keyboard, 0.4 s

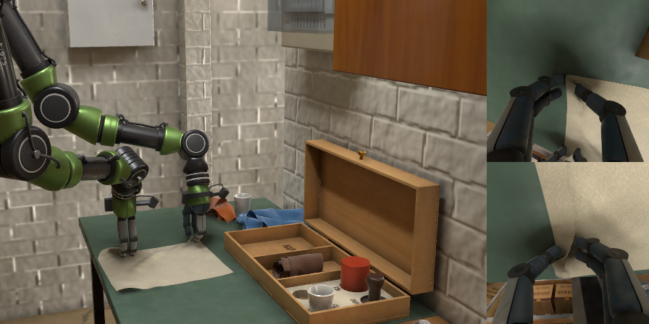R -293 566 1498, 0 100 0, 36 0 -93, 18, tips 0 -18 146, 12 17 147, -12 17 147. L -129 560 1589, -12 95 28, 37 30 -88, 13, tips 0 15 146, 12 -15 147, -12 -16 146. Base. Camera 586, 0 23 97, 100 0 0

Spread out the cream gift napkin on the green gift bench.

R> x14 thumb 0 6 0 index 0 -6 0 middle 0 -6 0 L> d1 f1 s4 x13 thumb 0 -6 0 index 0 6 0 middle 0 6 0
